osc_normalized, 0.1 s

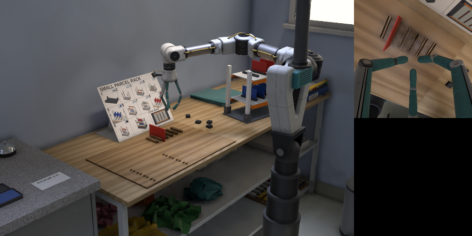R 688 -55 165, 0 -1 -100, -6 -100 1, 25, tips 0 -19 199, 16 9 199, -16 10 199. Base. Camera -733 1627 945, 59 -72 -36, -78 -63 0

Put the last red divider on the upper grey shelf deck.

[0.027, 0.102, -0.082, 0.000, 0.002, 0.011, 0.72, 0.000, 0.000, 0.000, 0.000, 0.000, 0.000, 0.000, 0.000, 0.000, 0.000, 0.000, 0.000]
